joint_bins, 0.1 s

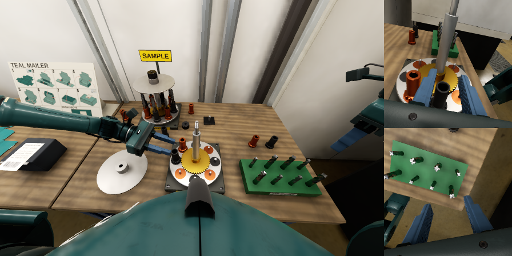R joints 139 85 -118 124 -75 105 9, 321 -369 233, 0 0 -100, 51 -86 0, 50. L joints 108 51 -144 111 -162 -46 47, 362 90 130, -15 -96 -25, -99 16 0, 36. Torso joints 407. Base. Camera 110 3 486, 69 3 -72, 4 -100 0

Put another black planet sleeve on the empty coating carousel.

128 128 128 127 128 128 127 117 129 128 128 127 127 127 129 83 128 128 128 128
